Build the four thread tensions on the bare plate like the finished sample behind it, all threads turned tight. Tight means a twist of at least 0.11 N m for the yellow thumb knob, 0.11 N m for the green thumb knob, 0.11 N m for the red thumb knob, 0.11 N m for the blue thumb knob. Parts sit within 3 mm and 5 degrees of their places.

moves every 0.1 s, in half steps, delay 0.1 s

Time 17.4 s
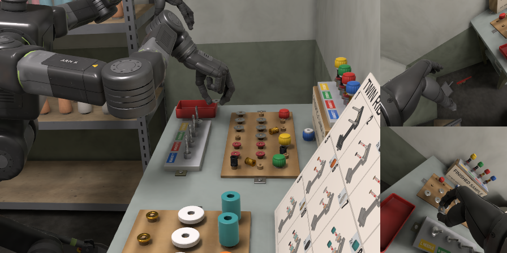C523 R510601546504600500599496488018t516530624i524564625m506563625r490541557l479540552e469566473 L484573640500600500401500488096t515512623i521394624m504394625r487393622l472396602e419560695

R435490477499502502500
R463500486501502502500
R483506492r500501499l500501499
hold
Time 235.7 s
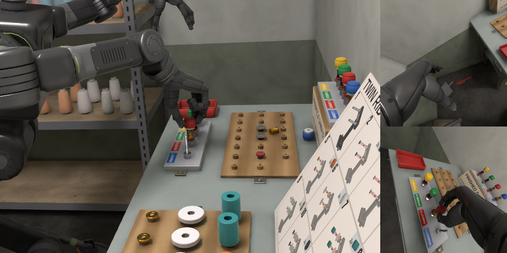C523 R496601513503600502581497558024t515527624i524566626m506566626r490540566l479539560e427547435 L484572640500600500401500488096t515512623i521394624m504394625r487393622l472396602e419560695

R496500499500558500500t500503499i500496499m500496499l500500499
R498500501500588500500t501509497i499491498m500492498r500500498l500500497
R499498502500602500500t502515494i498487496m500488496r500500497l501500497
R499498502500612500500t501515495
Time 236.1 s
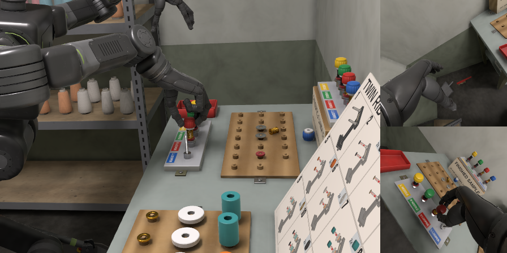C523 R495601513503600501598497521021t515529624i524566626m506565625r490540565l478539558e430547437 L484572640500600500401500488096t515512623i521394624m504394625r487393622l472396602e419560695

R499498502499618498500t501517495m500490497r500500497l501501497
R499496502499624498500i499489497r500500497
R499496502500626500500
R499498502500628500500m499491497r500500497l500500498e586460610
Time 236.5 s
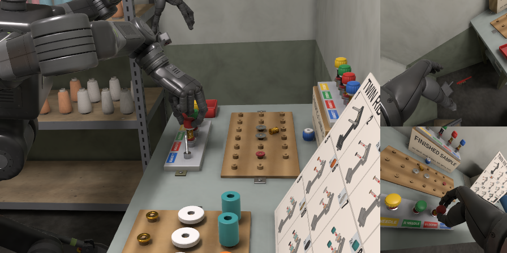C523 R496601513503600499584497446020t515529624i524564625m507564625r491540561l479540555e448539450 L484572640500600500401500488096t515512623i521394624m504394625r487393622l472396602e419560695

R499498502499626502500e564440613
R501498502498626501500e547440605
R500498500500626500500t503518495i498491498r500501498l500501498e536470581
R500498500500626500500e527484565
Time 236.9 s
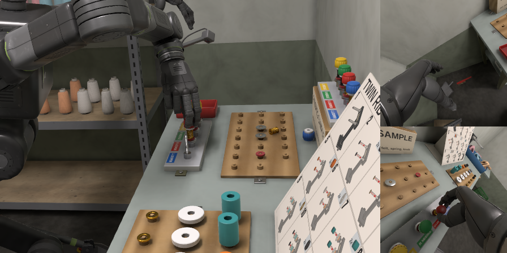C523 R496601513501600496516496401020t515529624i525564625m506564625r491540559l479540553e462529471 L484572640500600500401500488096t515512623i521394624m504394625r487393622l472396602e419559695

R501498498500626500500
R501498498500626500500i498490497r499501498l500501499e517508528
R501498498502624499500
R501498496502624499500
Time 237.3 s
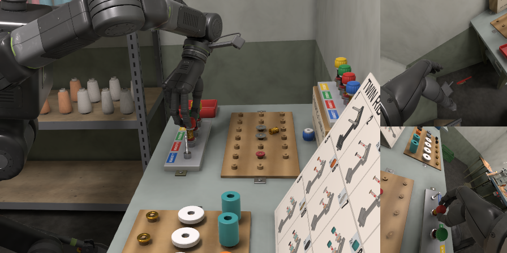C523 R496601513498600496438496422020t516529624i524564626m506564626r490541557l478542551e466529480 L484573641500600500401500488096t515512623i521394624m504394625r487393622l472396602e419560695

R501498496502626499500
R499498496502626499500t501517494r500502499
R498498494501626498500
R498498494499626498500
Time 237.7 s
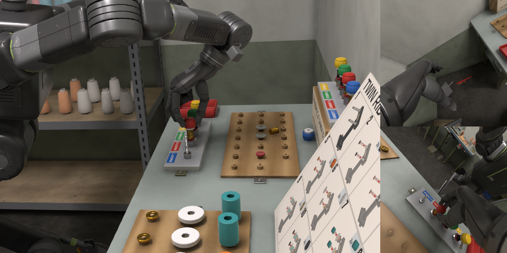C523 R496601513496600500400496493020t516529624i524564626m506564626r490542556l478542551e466533475 L484572640500600500401500488096t515512623i521394624m504394625r487393622l472396602e419560695

R498498494500626500500e449524413
R498498494502626499500e436532402
R496498495501626498500
R496498495499626498500e411532403
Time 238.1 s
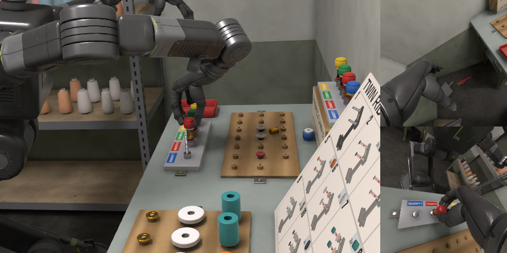C523 R496601513497600502428496569020t515529624i524564626m506564626r490543556l478542551e457537460 L484572640500600500401500488096t515512623i521394624m504394625r487393622l472396602e419560695

R495498497499626498500
R495498497501620498500e404534422
R495498497501608498500e418532441
R496498499501578498500
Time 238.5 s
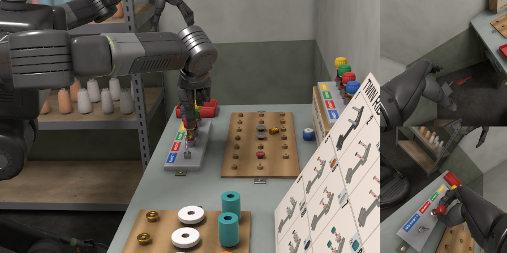C523 R496601513499600503501497600020t515529624i524564626m506564626r490543556l478542551e440542443 L484573640500600500401500488096t515512623i521394624m504394625r487393622l472396602e419560695

R498498499501542498500
R498498499
hold
hold
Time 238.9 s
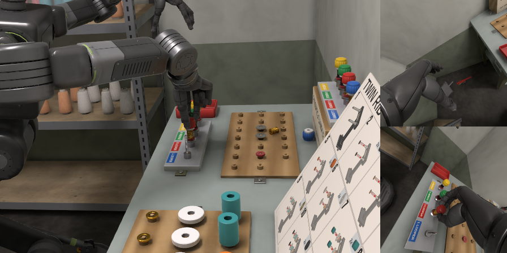C523 R496601513500600504528496596020t515529624i524564626m506564626r490543556l478542551e432545438 L484573640500600500401500488096t515512623i521394624m504394625r487393622l472396602e419559695

R498498499498498499500t501509498i499495499m500495498
R498498499498496499500t499500500i500499500m500499500
Rt500499500i500501500m500501500
R498498499500492500500t500498500i500501500m500502500
R498498499500466500500t500498500i500502500m500502500
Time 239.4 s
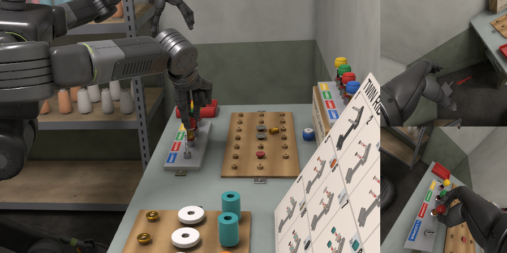C523 R496601513501600503526497596023t515528624i524566626m506566626r490543556l478542551e433545438 L484572640500600500401500488096t515512623i521394624m504394625r487393622l472396602e419559695

R498498499500434500500t500497500i500502500m500502500
R500498500500402500500t500497500i499505499m500505499r500499504l500498502
R501498502500384500500t500497500i499503499l501498503
R501496502500376500500m501503499r500498507l501498506
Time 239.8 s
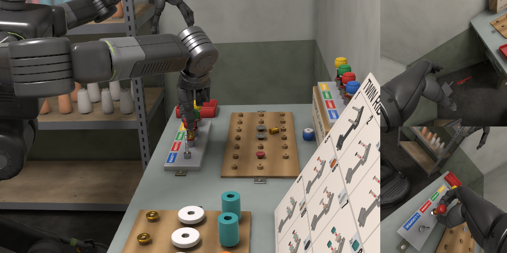C523 R496601512499600503480497598030t515525624i524570626m506570626r490542557l478541552e440545442 L484572640500600500401500488096t515512623i521394624m504394625r487393622l472396602e419559695

R501496502499374498500m501500500
R501496502499374498500r500500504l500499503
R499498502500372500500r500500502l500500502e574490591
R499498502498374501500r500500502l500500502
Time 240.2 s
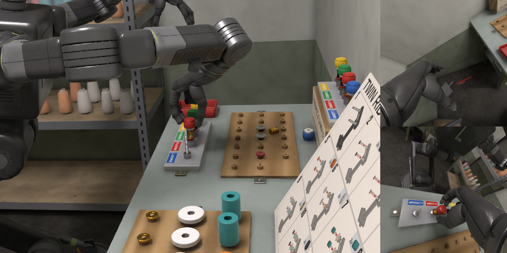C523 R496601513497600502414497551032t515524624i523571625m507571625r490541563l479539557e457545457 L484572640500600500401500488096t515512623i521394624m504394625r487393622l472396602e419559695

R499498502498374499500e546472580
R498498501498376499500e533452576
R498496501498374499500r500499501l500500501e519436565
R498496501498374499500e506444550
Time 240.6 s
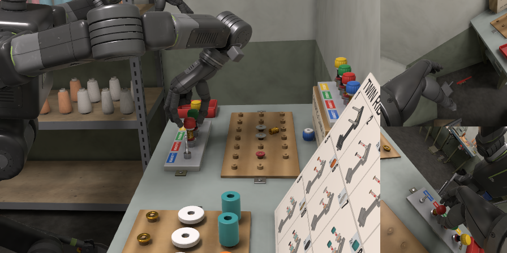C523 R496601513497600499405497470032t515524624i523571625m507571625r490541565l479539559e466540472 L484573640500600500401500488096t515512623i521394624m504394625r487393622l472396602e419559695

R498498501500376500500
R498498499500376500500e490458515
R498498499500374500500e479452500
R496496499500376500500
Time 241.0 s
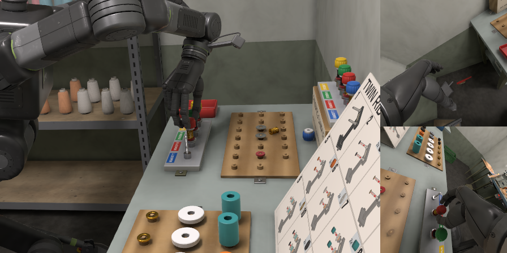C523 R496601513499600497458497409032t515524624i523571625m507571625r490540566l478539560e466531478 L484572640500600500401500488096t515512623i521394624m504394625r487393622l472396602e419560695

R494498500500376500500e468476461
R496498499500376500500
R497498497500374500500
R497500497500376500500
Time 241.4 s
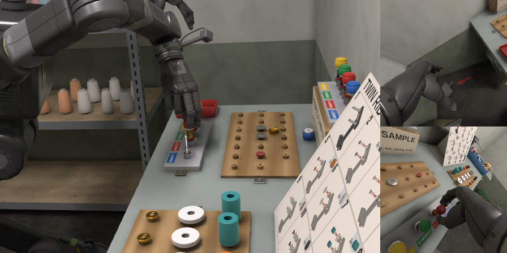C523 R496601513501600497540497408032t515524624i523571625m507571625r490540566l478539560e460524472 L484572640500600500401500488096t515512623i521394624m504394625r487393622l472396602e419560695

R498500499500376500500e431554387
R497500497500376500500
R496498495500378500500
R498498494501384498500
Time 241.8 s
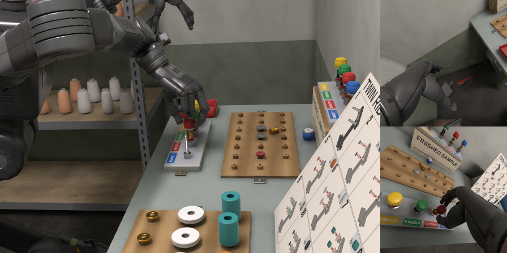C523 R495601513502600498594497467032t515524624i523571625m507571625r490540566l478539560e448532452 L484573640500600500401500488096t515512623i521394624m504394625r487393622l472396602e419560695

R499498496502394499500
R501498498502400499500
R501498498502406499500
R501498498501424498500
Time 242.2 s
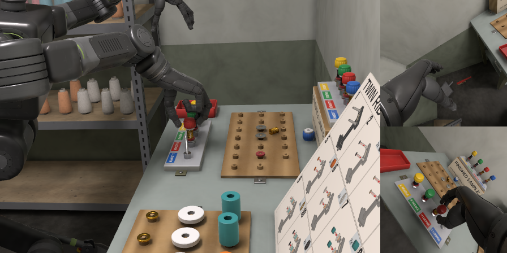C523 R495601513503600501593497536032t515524624i523571625m507571625r490540566l478539560e431544437 L484572640500600500401500488096t515512623i521394624m504394625r487393622l472396602e419560695

R501498498501458498500
hold
hold
hold
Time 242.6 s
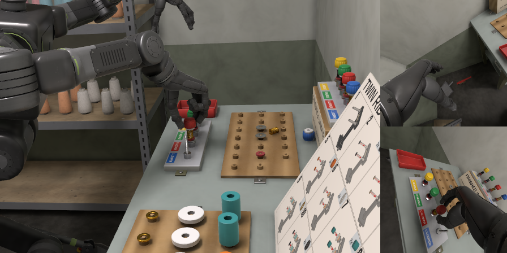C523 R496601513504600502580496559032t515524624i523571625m507571625r490540566l478539560e427548435 L484572640500600500401500488096t515512623i521394624m504394625r487393622l472396602e419560695

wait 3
R496498499
hold
hold
R498498501
hold
Rt500504500i500496500m500495500
Rt500509500i500490500
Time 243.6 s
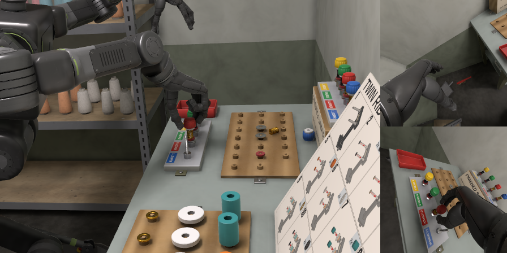C523 R495601513503600502581496559032t515524624i523571625m507571625r490540566l478539560e427548435 L484572640500600500401500488096t515512623i521394624m504394625r487393622l472396602e419560695

R498498501501502502500t500506500m500495500
Ri500501500m499500500
R498498501500516500500t501502499i499498499m500498499e507506502
R498498501500546500500t501509497i499494498m500495498r500500498l501500498
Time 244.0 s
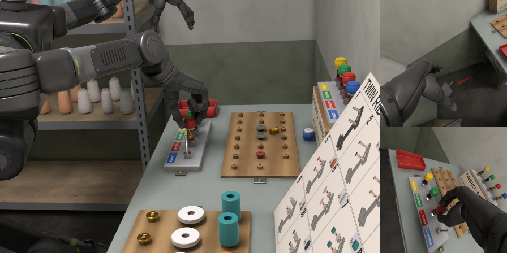C523 R495601513502600502581497558024t514528624i524567626m506567626r490540566l478539560e427548435 L484572640500600500401500488096t515512623i521394624m504394625r487393622l472396602e419560695

R496498501500576500500t502516495i499490497m500491497r500500497
R499498502500594500500t502516495i499490497m499490497l501500497
R499498502499604498500i498490497r500500497l501500497
R499498502500612500500r500500497
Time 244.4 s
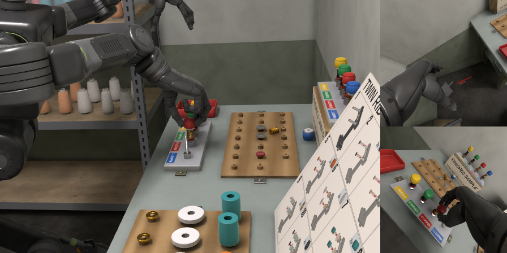C523 R495601513503600501599497512020t515530623i524565625m506565625r490540563l479539557e432546438 L484572640500600500401500488096t515512623i521394624m504394625r487393622l472396602e419560695

R499496502500620500500t502516495l500500498
R501496502500626500500r500500497l500500498
R501498502498626501500l500500498e596468607
R501498502498626501500e576454609
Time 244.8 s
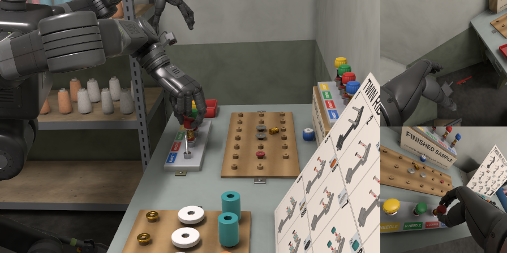C523 R495601513503600499578497438020t514530624i523565625m506565625r490540560l479539554e451538453 L484573640500600500401500488096t515512623i521394624m504394625r487393622l472396602e419560695

R500498500498628501500r500501498l500501498e555438611
R499496498500626500500e538448595
R499496498500628500500e528468575
R499496498500626500500r499501499l500501499
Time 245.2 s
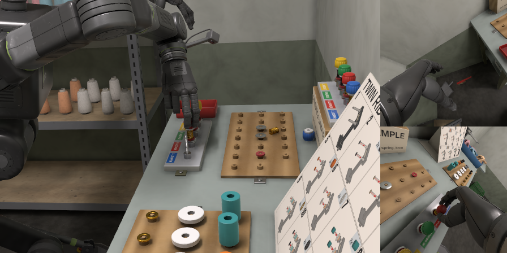C523 R496601514501600496506496400020t514530624i523565625m505565625r491541558l479540552e463529473 L484572640500600500401500488096t515512623i521394624m504394625r487393622l472396602e419560695

R501496498500624500500e520510534
R499496498502624499500
R499496496502626499500r500501499l500501499
R499496496502626499500
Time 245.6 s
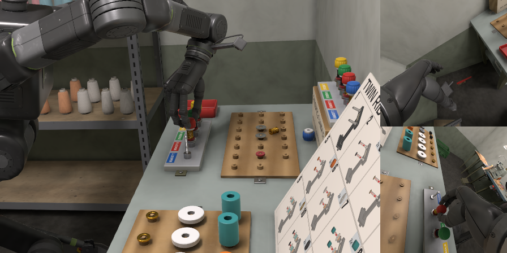C523 R496601514498600497430497428020t514530624i523565625m505565625r490541557l478541552e467530480 L484572640500600500401500488096t515512623i521394624m504394625r487393622l472396602e419560695

R499496496500626500500
R497496497500626500500
R497496497500624500500
R497496497500626500500
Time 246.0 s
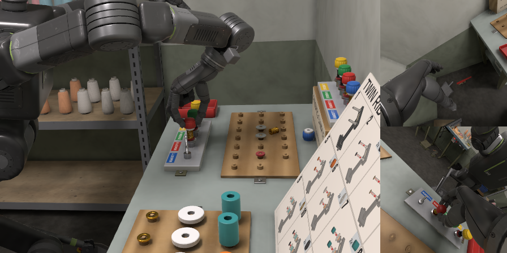C523 R496601513497600500400497504020t514530624i523565625m505565625r490542556l478542551e465534473 L484572640500600500401500488096t515512623i521394624m504394625r487393622l472396602e419560695

R497496497500624500500e443522411
R495496497502626499500
R495496497502624499500e418524405
R496496499500626500500e409530408
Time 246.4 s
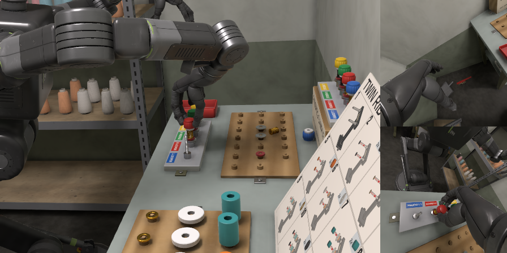C523 R496601513498600503435497576020t514530624i523565625m505565625r490542556l478542551e455538457 L484572640500600500401500488096t515512623i521394624m504394625r487393622l472396602e419560695

R496496499500624500500e405534417
R496496499499614498500e411532432
R496496501501596498500
R496496501501558498500e459518474
